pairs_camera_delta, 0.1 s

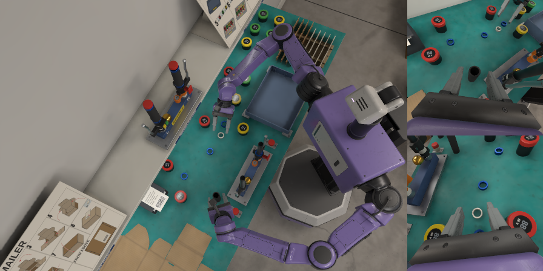R 83 -32 1594, -10 89 44, -96 -20 17, 53. L 57 273 1417, -12 -39 91, 96 -29 0, 54. Base. Camera 1556, -10 -34 -94

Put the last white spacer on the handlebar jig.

R: position x=-1 y=+13 z=+12 | L: position x=-2 y=-7 z=+24 | base forward=+0 left=+0 turn_left=+0.0
